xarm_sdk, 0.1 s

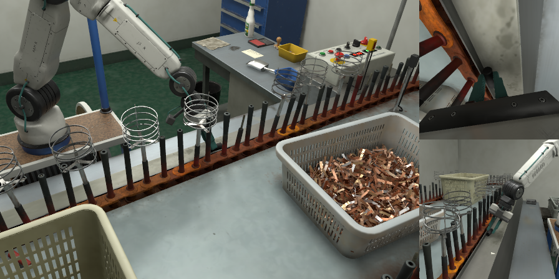R 696 398 182, 38 24 -89, -92 10 -37, 19. Camera 1458 -124 869, -67 45 -59, 54 84 3
arm.set_servo_cartesian([696.1, 398.3, 182.3, -157.4, 14.8, -90.1])
arm.set_gripper_position(146)

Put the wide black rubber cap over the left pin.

arm.set_servo_cartesian([691.2, 398.0, 203.4, -157.3, 14.8, -90.1])
arm.set_gripper_position(113)
